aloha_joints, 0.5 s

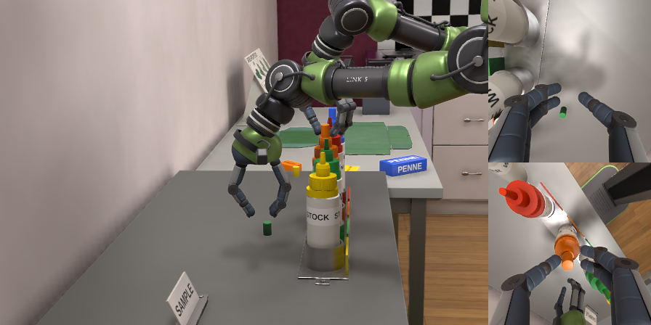R joints -25 -3 114 -31 -91 -126, 445 -102 204, -6 4 -100, -82 57 7, 29, tips 0 -22 145, 12 25 146, -12 23 146. L joints -24 13 74 -23 -57 -139, 561 40 82, -5 -1 -100, 99 16 -5, 26, tips 0 22 146, 12 -21 147, -12 -21 147. Torso joints 829. Base. Camera 394 1327 483, 15 -96 -23, -99 -14 -3
[-0.425, 0.225, 1.296, -0.406, -0.994, -2.427, 0.20, 0.000, 0.022, 0.146, 0.012, -0.021, 0.147, -0.012, -0.021, 0.147, -0.445, -0.052, 1.991, -0.539, -1.586, -2.198, 0.23, 0.000, -0.022, 0.145, 0.012, 0.025, 0.146, -0.012, 0.023, 0.146, 0.829, 0.000, 0.000, 0.000]

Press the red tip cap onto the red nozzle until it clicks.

[-0.426, 0.225, 1.298, -0.409, -0.995, -2.426, 0.21, 0.000, 0.022, 0.146, 0.012, -0.021, 0.147, -0.012, -0.021, 0.147, -0.388, -0.125, 2.159, -0.693, -1.675, -1.786, 0.23, 0.000, -0.022, 0.145, 0.012, 0.024, 0.146, -0.012, 0.024, 0.147, 0.829, 0.000, 0.000, 0.000]
